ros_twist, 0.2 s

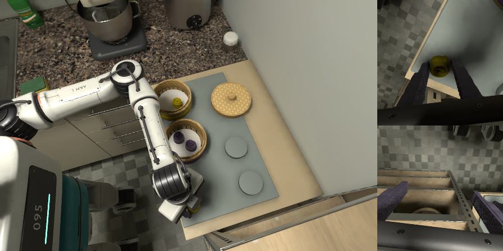R 358 -256 199, 0 0 -100, 0 100 0, 128. L 458 -17 35, 14 -15 -98, 71 70 0, 46. Camera 459 -70 754, 4 41 -91, 98 -18 -3

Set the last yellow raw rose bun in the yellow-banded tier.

right_twist: {linear: {x: 0.000, y: 0.000, z: 0.000}, angular: {x: 0.00, y: 0.00, z: 0.00}}
right_gripper: {position: 0.128}
left_twist: {linear: {x: 0.001, y: -0.001, z: -0.003}, angular: {x: 0.01, y: 0.01, z: 0.00}}
left_gripper: {position: 0.046}
